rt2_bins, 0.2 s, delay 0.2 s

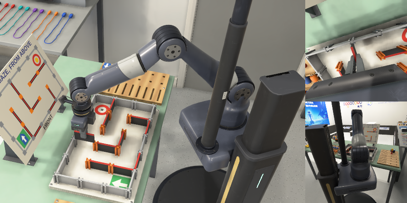R 125 586 83, 0 0 -100, 85 -53 0, 5. Base. Camera -840 743 1168, 67 -30 -68, -35 -94 7

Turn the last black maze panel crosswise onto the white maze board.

0 128 128 117 128 128 128 254 128 128 128
